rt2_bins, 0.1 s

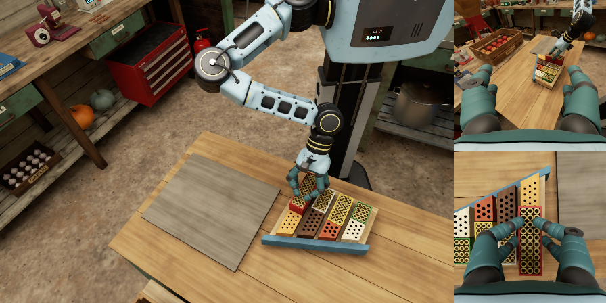R 401 -239 115, 40 -25 -88, -53 -85 0, 12, tips 19 -16 129, 19 12 127, -19 25 131, -19 -26 131. L 516 132 340, 8 -93 -36, -99 -4 -12, 112, tips 19 66 131, 19 -66 131, -19 -66 131, -19 66 131. Base. Camera 830 -352 824, -64 -11 -76, -3 99 -13

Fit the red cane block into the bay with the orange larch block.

0 128 128 123 128 128 128 229 128 128 128 128 128 128 128 128 128 128 128 128 128 128 128 128 128 128 0 128 128 128 128 128 128 128 128 128 128 128 128 128 128 128
